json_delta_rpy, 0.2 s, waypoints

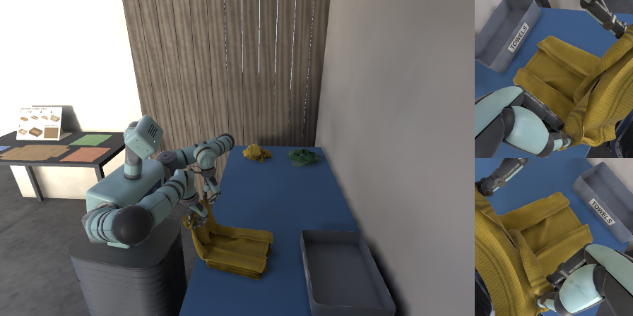R 341 -61 199, -43 0 -90, 89 18 -42, 2, tips 12 25 105, 18 39 104, 4 40 106. L 343 94 199, -43 1 -90, -88 20 43, 0, tips 14 -27 105, 18 -40 105, 3 -40 105. Base. Camera 692 -826 848, -21 88 -42, 98 22 -2

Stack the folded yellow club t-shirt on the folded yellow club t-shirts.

{"right": {"position": {"x": 24.9, "y": -0.5, "z": -12.2}, "rotation": {"roll": -0.1, "pitch": 2.3, "yaw": 0.0}, "grip": 0.00, "thumb": {"thumb_x": 6.0, "thumb_y": 41.0, "thumb_z": -22.0}, "index": {"index_x": -3.8, "index_y": -23.7, "index_z": -15.5}, "middle": {"middle_x": 0.8, "middle_y": -14.9, "middle_z": -9.0}}, "left": {"position": {"x": 25.3, "y": 0.8, "z": -12.2}, "rotation": {"roll": -0.1, "pitch": 2.3, "yaw": 0.0}, "thumb": {"thumb_x": 3.9, "thumb_y": -38.6, "thumb_z": -21.3}, "index": {"index_x": -3.9, "index_y": 25.3, "index_z": -15.8}, "middle": {"middle_x": 0.7, "middle_y": 10.9, "middle_z": -7.1}}, "base": {"forward": 0.0, "left": 0.1, "turn_left": 0.0}}
